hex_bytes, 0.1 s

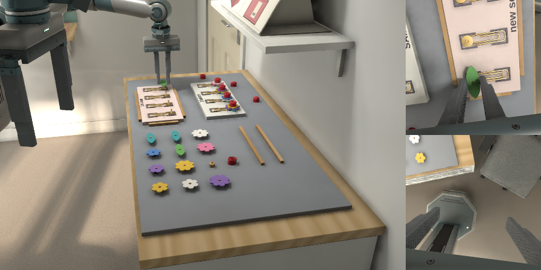R -262 305 645, 0 100 0, -15 0 -99, 128. L -153 555 1518, 0 100 0, -98 0 -19, 25. Base. Camera 616, 0 46 89, 100 1 0

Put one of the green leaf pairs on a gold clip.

8008008008008008000007FE7FE81F800800800D7A800800800
